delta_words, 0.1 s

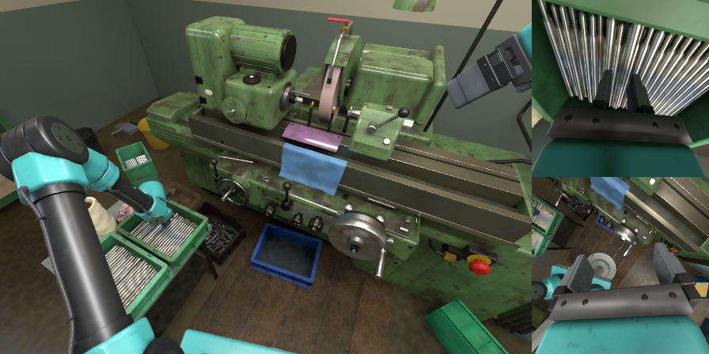R 312 134 315, -8 82 57, 96 -10 27, 94. L -425 809 542, -12 99 6, 88 14 -46, 26. Camera 864, 0 71 71, 100 0 0

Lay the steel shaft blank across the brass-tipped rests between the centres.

L right 2 up 44 away 3 ccw 1 open 6
